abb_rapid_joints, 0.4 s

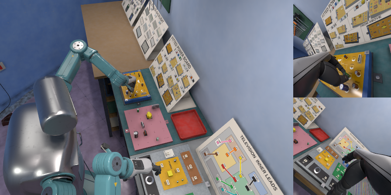R joints 137 65 -73 130 98 -102 65, 404 -252 1120, 0 0 -100, 100 0 0, 96, tips 15 -12 123, 21 106 124, 4 106 125. L joints 133 63 -123 124 59 -90 109, 511 358 913, 4 4 -100, -67 -74 -5, 1, tips 15 -36 124, 16 -59 125, 7 -45 63. Torso joints 195. Base. Camera 317 -536 1916, 20 61 -76, 96 -28 3
T_ROB_R: MoveAbsJ [137.4,65.2,-73.1,129.9,98.2,-101.6,65.3], vmax, fine, tool0;
T_ROB_R: g_MoveTo 96.0;
T_ROB_R: Set_thumb [15.0,-12.0,123.1];
T_ROB_R: Set_index [21.2,105.6,124.3];
T_ROB_R: Set_middle [4.0,106.3,125.3];
T_ROB_L: MoveAbsJ [133.3,62.6,-123.0,124.3,59.2,-89.6,109.3], vmax, fine, tool0;
T_ROB_L: g_MoveTo 0.8;
T_ROB_L: Set_thumb [15.0,-36.2,123.9];
T_ROB_L: Set_index [16.1,-58.7,124.7];
T_ROB_L: Set_middle [6.9,-45.2,62.5];
Set_torso [194.8];
Set_base [0.0,0.0,0.0];

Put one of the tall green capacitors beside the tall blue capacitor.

T_ROB_R: MoveAbsJ [137.3,65.1,-73.1,129.8,98.1,-101.6,65.3], vmax, fine, tool0;
T_ROB_L: MoveAbsJ [132.1,62.5,-123.4,124.2,58.1,-88.9,109.8], vmax, fine, tool0;
T_ROB_L: g_MoveTo 0.0;
T_ROB_L: Set_thumb [16.9,-49.2,119.9];
T_ROB_L: Set_index [18.0,-46.9,120.7];
T_ROB_L: Set_middle [6.9,-45.2,62.4];
Set_base [-0.1,0.1,0.0];
